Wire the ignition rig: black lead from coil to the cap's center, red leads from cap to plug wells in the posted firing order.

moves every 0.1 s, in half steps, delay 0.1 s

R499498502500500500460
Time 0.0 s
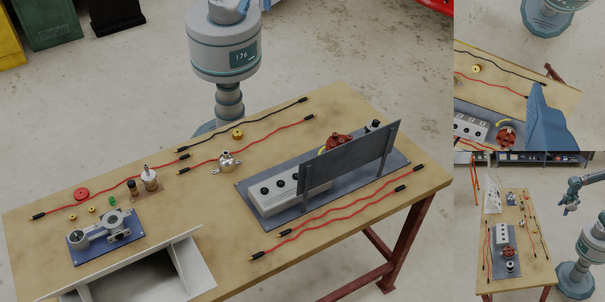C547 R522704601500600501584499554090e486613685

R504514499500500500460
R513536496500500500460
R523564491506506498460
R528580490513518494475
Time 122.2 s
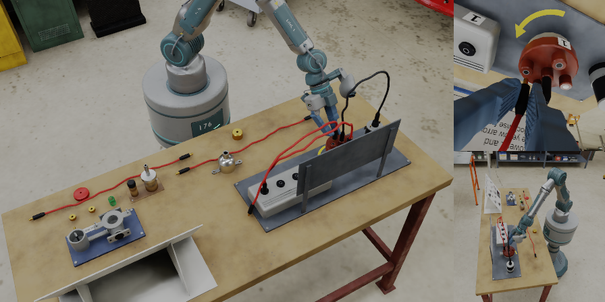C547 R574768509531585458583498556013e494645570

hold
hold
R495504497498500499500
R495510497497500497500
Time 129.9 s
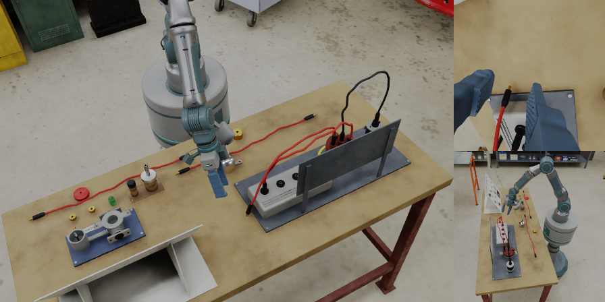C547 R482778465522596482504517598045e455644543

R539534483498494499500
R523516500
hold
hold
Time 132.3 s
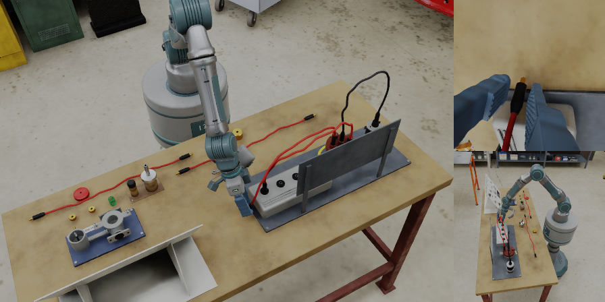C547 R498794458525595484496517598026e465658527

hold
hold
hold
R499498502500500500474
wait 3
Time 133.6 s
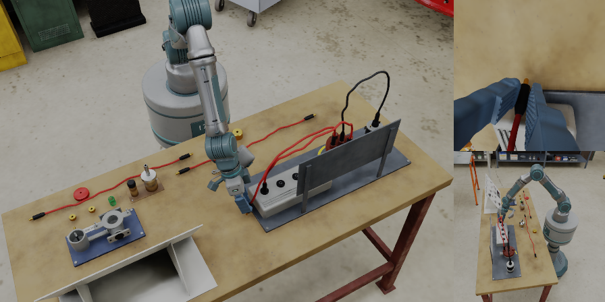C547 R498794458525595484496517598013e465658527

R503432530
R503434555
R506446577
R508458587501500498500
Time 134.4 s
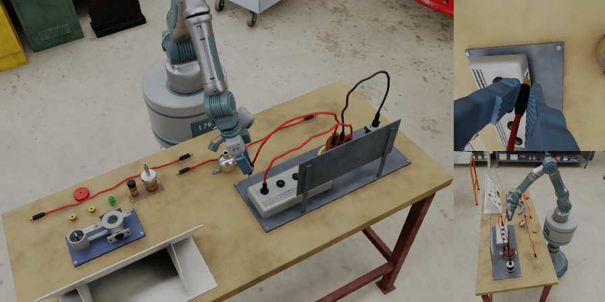C547 R501774484531594487496515599013e461641550

R564492527518490476500
R577502480518490476500
R579512448518492476500
R570512440513494480500
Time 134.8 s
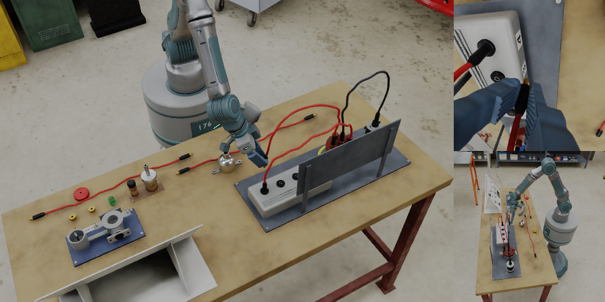C547 R515774487546589501492503600013e463643548

R552510450
R538506464501500496500
R520502482
R507500494499500498500
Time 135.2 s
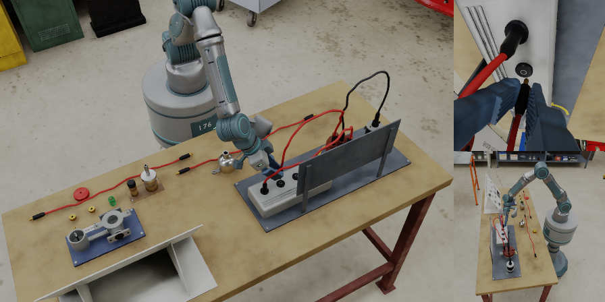C547 R525776477552585506490499600013e468651537

hold
R500498500
hold
hold
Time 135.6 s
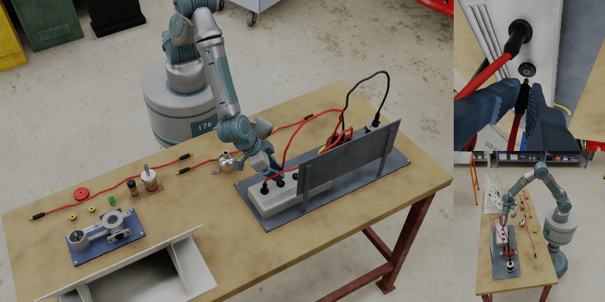C547 R525776477552585505490500600013e468652536

R499504498
R497508497
R498512499
R498514501
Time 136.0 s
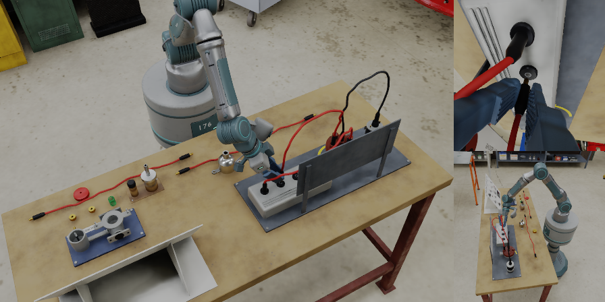C547 R525777476552585505490500600013e468653535

R501516502
R501514502
R501510502
hold
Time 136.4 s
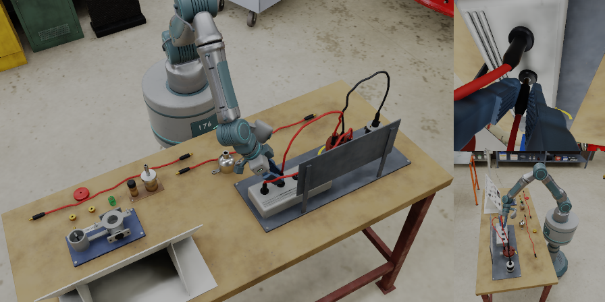C547 R525779476553585505490500599013e469654534

R501510502
hold
hold
R500518500
R500528500
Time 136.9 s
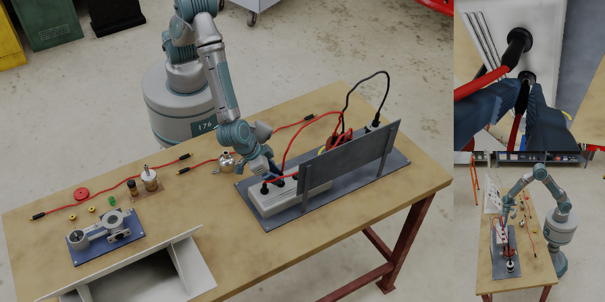C547 R525780476552585505490500599013e469654533

R502534499
R504532501
R504528501
R504526501
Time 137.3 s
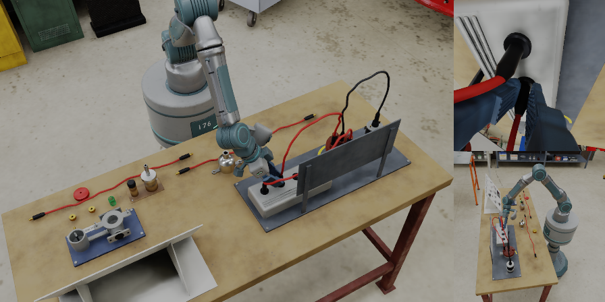C547 R525783476553585505490501599013e469656531

R502516501
R502506501
R502504501
hold
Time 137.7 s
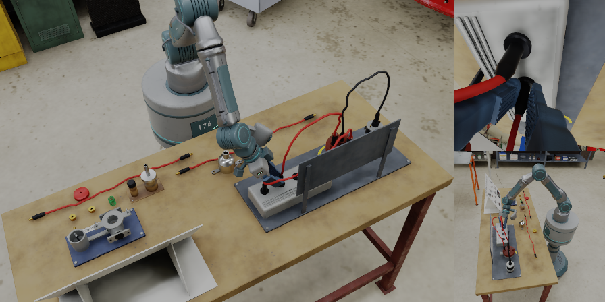C547 R525783476552585505490500599013e469656532

hold
R502498501
R502492501
hold
hold
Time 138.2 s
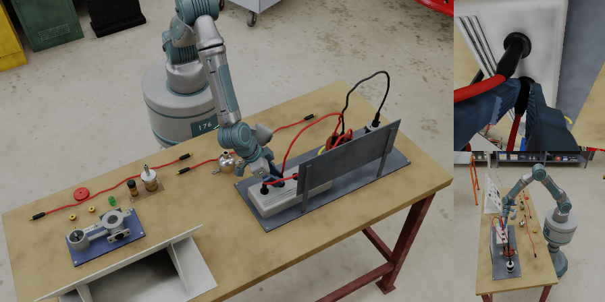C547 R525782476551586505490500600013e469655532

R501494504501500498512
hold
R501496504
hold
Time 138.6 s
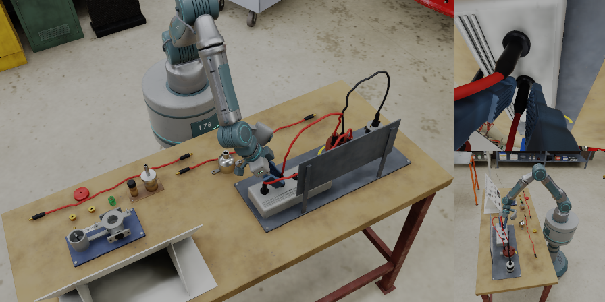C547 R525782477552585505491500600025e469655533

hold
R498498501
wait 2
R500498500502498499500
hold
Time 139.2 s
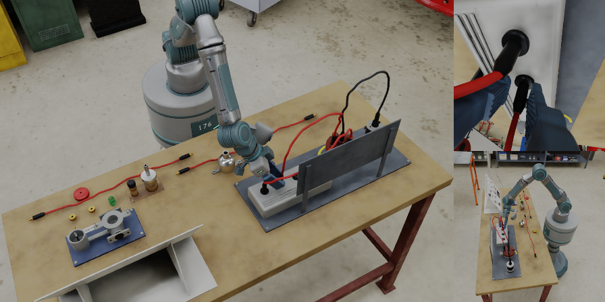C547 R525782477552585505491500600025e469655533

hold
R498498501
R493496504
R478490519
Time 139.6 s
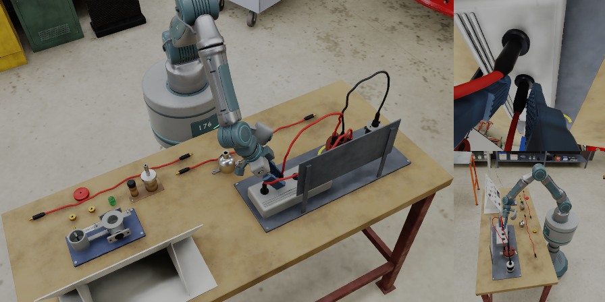C547 R525782477552585506490499599025e469655533

R459482539
R440474559
R429468570
R428462577
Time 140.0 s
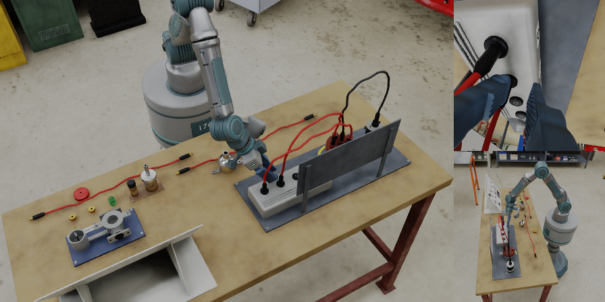C547 R518779484552585506490500599025e465650538

R436462583
R459460589
R486460589
R508466573
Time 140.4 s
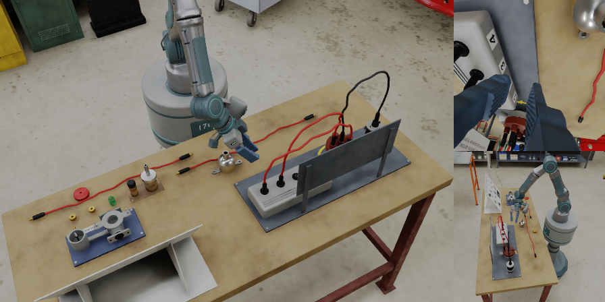C547 R506771500553585505490500600025e457640552

R517476551
R512488526
hold
hold
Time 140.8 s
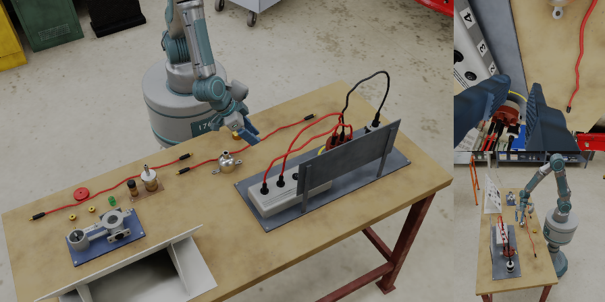C547 R508766511552585506490499599025e456635562

hold
hold
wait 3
B500501500
B498507500
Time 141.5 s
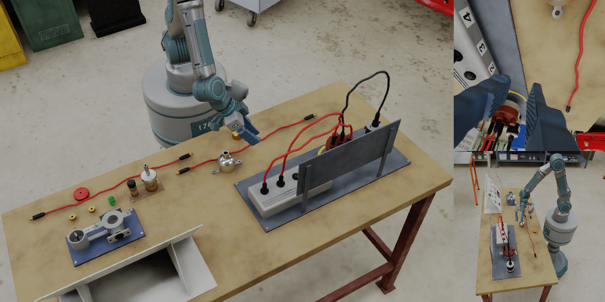C547 R508766511552585506490499599025e456635562

B495519500
R502496506 B492532500
B489543501
B487552501
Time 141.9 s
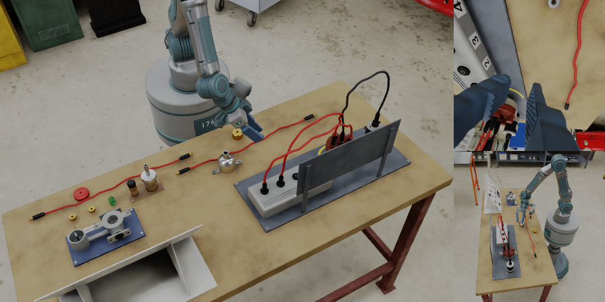C547 R512766516552585507490499599025e461635568

B485559500
B485564500
B484565500
B484563501
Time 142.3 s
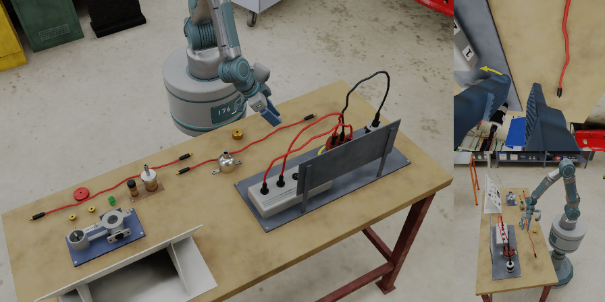C547 R529766534552585506490499599025e478635586

B485558501
B487551500
B490542500
B492531500
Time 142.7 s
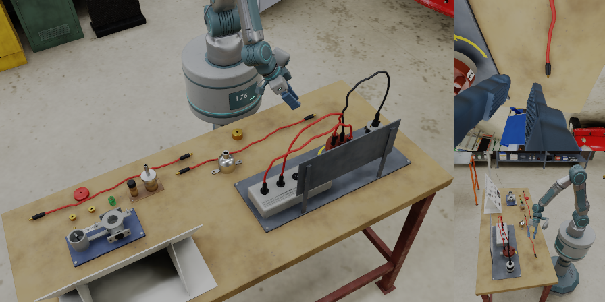C547 R547766554552585506489499599025e495635604

B496518500
hold
hold
hold
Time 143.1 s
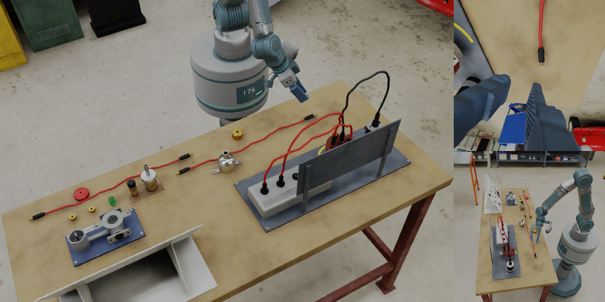C547 R553766560552585506490499599025e501635611

hold
hold
hold
hold
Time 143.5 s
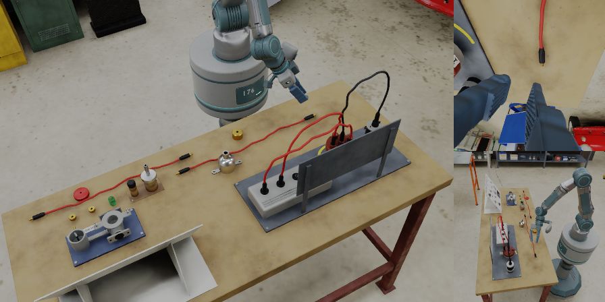C547 R552766560552585506489499599025e501635611

R476500490
R452502476
R425506463500504506500
R410508455499508513500
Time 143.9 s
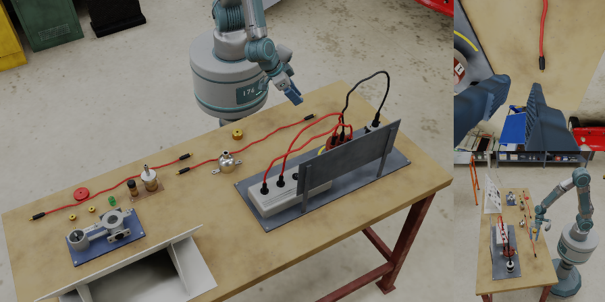C547 R546767556552585506490499599025e499635609

R401508453499502525500
R399510452496492537500
R399510452494486543500
R399510452493484548500
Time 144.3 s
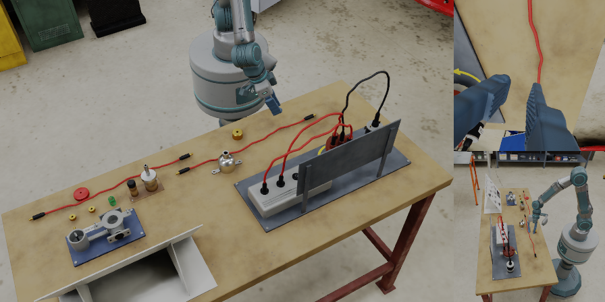C547 R526769546535593506488498599025e495636606

R396508451493484550500
R396508451492484550500
R396506449490482553500
R396506451488482553500
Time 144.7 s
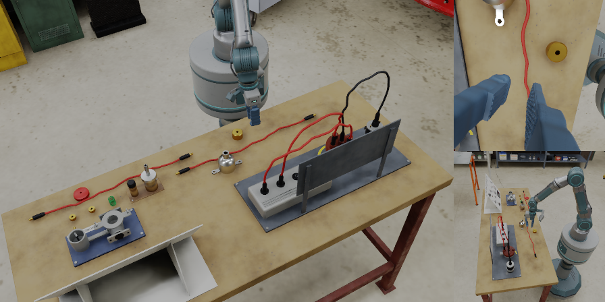C547 R504771536503600504477497597025e495638601

R398506448488484551500
R398504448487484549500
R400506448487482549500
R402506447487482548500
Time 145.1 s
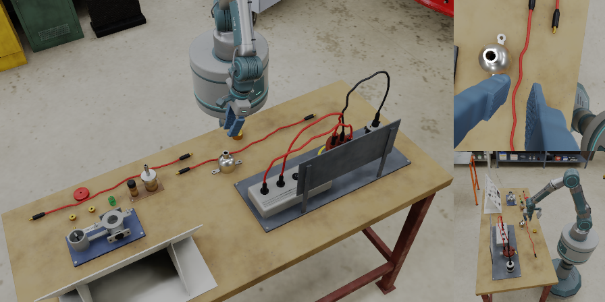C547 R482773526469595496467494594025e495642595

R403508447486482544500
R403510447485480542500
R405518450486480537500
R409526451488482531500
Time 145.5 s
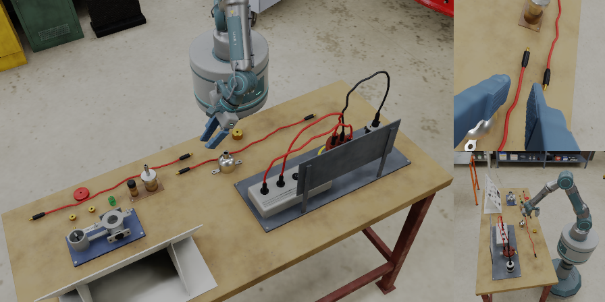C547 R462776515444581482457490590025e494647586

R414538456492490521500
R425548463496498514500
R448550478
R473542491
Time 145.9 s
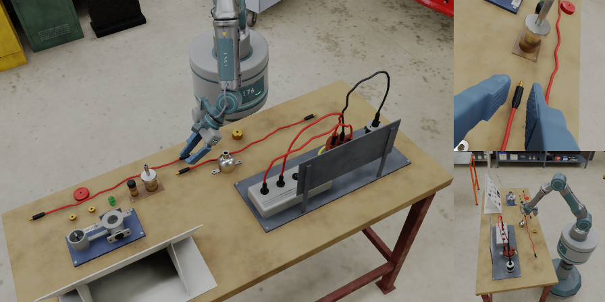C547 R444786506435572476454487588025e489657575

R492522500
hold
R503498503498500501500
hold
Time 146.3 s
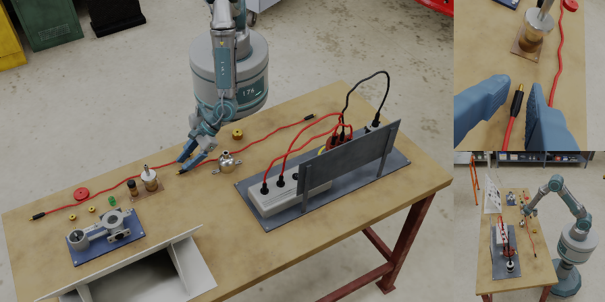C547 R442790506435572476454488588025e487661571

hold
R504508505493500498500
R507520510489500497500
R501532510
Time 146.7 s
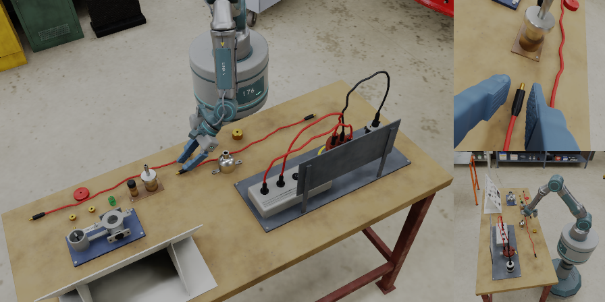C547 R443792506435572474454491588025e487661570

R493538504
R489532499
R494524500
R499510502
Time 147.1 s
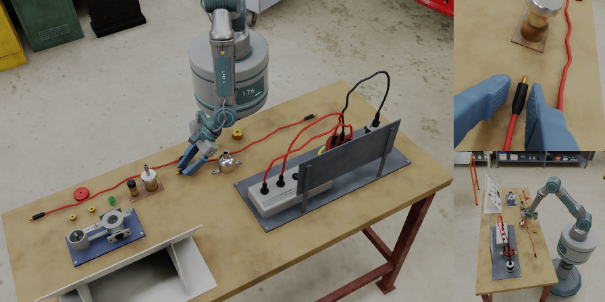C547 R441799506436571472454493588025e486666567

hold
hold
R499502504500500500475
hold
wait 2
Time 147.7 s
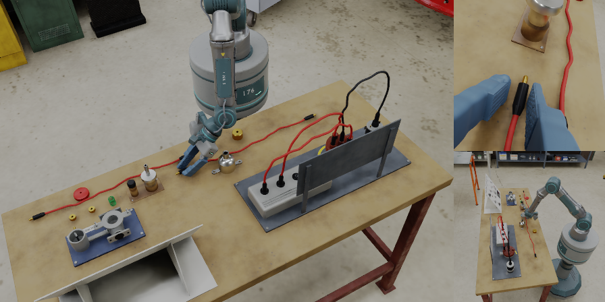C547 R441799506435571472454493588021e486667566

hold
hold
hold
hold
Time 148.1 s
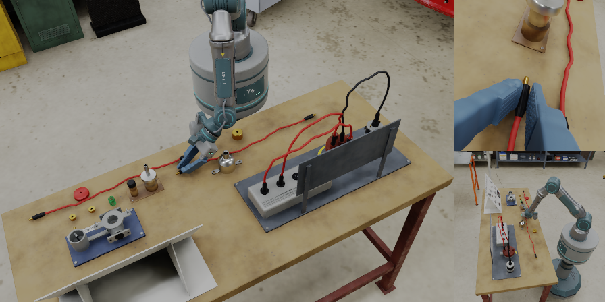C547 R441799506435571472454493589011e485667566

R499488504
R499472502
R501454502
R501448504
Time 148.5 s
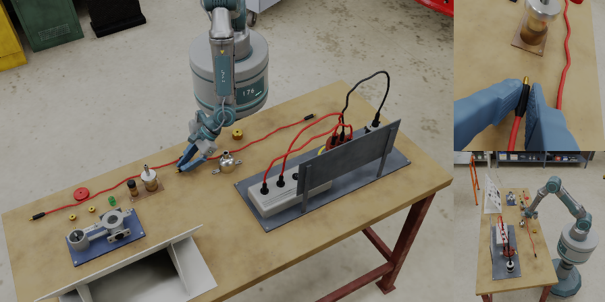C547 R441796506435571472454493588011e485665567

R501464504
R501484502
hold
hold
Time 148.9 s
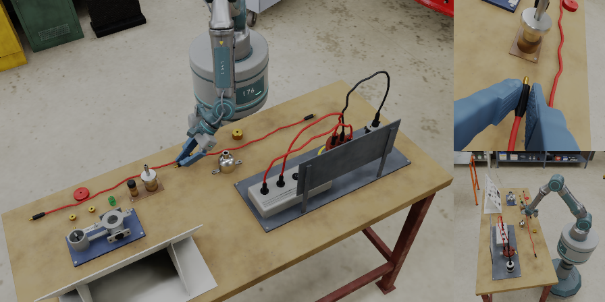C547 R441791506435571472454493588011e486661571

hold
R501470504
R504444505499500498500
R520420511498504494500
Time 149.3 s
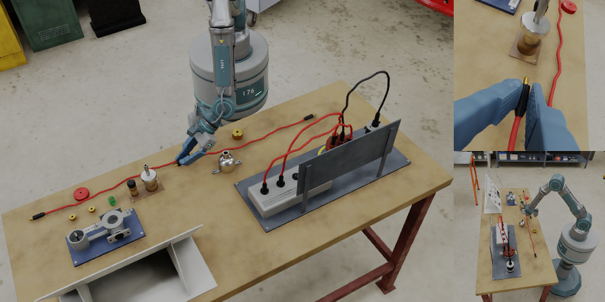C547 R441787506435571472454493588011e486660572

R539418520499508488500
R565430529497516476500
R583450536494522466500
R595472539494526458500
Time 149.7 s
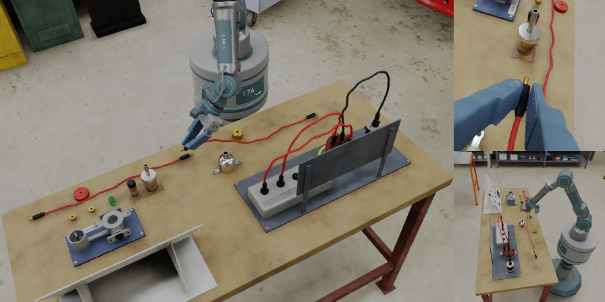C547 R451772510442578475461500592011e489648585

R598486543493528454500
R598494543493530452500
R600496542494530452500
R601498540494530452500
